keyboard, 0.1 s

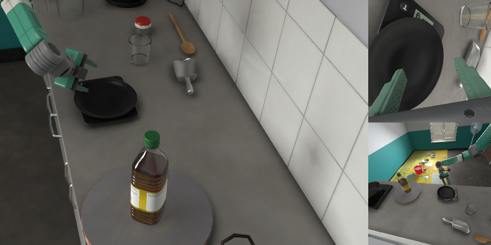R -213 969 1254, 41 70 59, 28 -71 64, 68. Base. Camera 1094, 6 67 74, 100 -8 0

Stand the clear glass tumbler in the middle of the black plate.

> d10 r1 w8 k2 q4 j1 z6
